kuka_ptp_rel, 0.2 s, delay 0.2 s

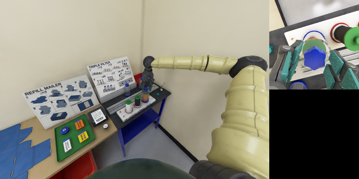R joints 116 57 64 110 102 82 -119, 694 -295 985, 0 1 -100, 20 98 1, 52. Torso joints 605. Base. Head -16 39. Camera 133 -25 1464, 75 -22 -63, -28 -96 0

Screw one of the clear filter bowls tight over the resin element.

PTP_REL {A1 0.05, A2 -0.10, A3 -0.10, A4 0.00, A5 -0.03, A6 0.12, A7 0.53}
GRIP(25.7)
